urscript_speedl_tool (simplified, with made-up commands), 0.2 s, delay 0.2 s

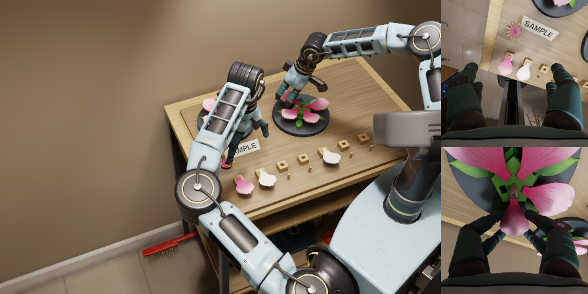R 193 1052 1097, -25 96 15, -53 -1 -85, 30, tips 19 -23 131, 19 23 131, -19 23 130, -19 -23 130. L 47 956 822, 0 100 0, 74 0 67, 112, tips 19 66 131, 19 -66 131, -19 -66 131, -19 66 131. Base. Camera 1132, -1 76 65, 100 1 0

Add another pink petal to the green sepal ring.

right: speedl(in_tool([0.008, 0.001, 0.026, 0.00, 0.00, 0.00]), a=5)
right: rq_move(219)
right: set_thumb([0.000, 0.000, 0.000])
right: set_index([0.000, 0.000, 0.000])
right: set_middle([0.000, 0.000, 0.000])
right: set_ring([0.000, 0.000, 0.000])
left: speedl(in_tool([0.000, 0.000, 0.000, 0.00, 0.00, 0.00]), a=5)
left: rq_move(0)
left: set_thumb([0.000, 0.000, 0.000])
left: set_index([0.000, 0.000, 0.000])
left: set_middle([0.000, 0.000, 0.000])
left: set_ring([0.000, 0.000, 0.000])
set_base([0.000, 0.000, 0.00])
